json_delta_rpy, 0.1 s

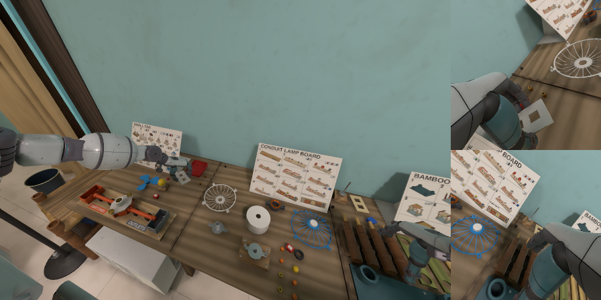R 494 -430 991, -7 0 -100, 100 0 -7, 119, tips 21 -14 152, 30 130 154, 6 130 154. L 635 487 882, 2 0 -100, -84 54 -1, 53, tips 22 -21 153, 34 -94 155, 9 -94 155. Base. Camera 126 29 1552, 76 27 -60, 34 -94 0

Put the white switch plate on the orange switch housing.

{"left": {"position": {"x": -0.2, "y": 0.2, "z": 9.9}, "grip": 0.32}}
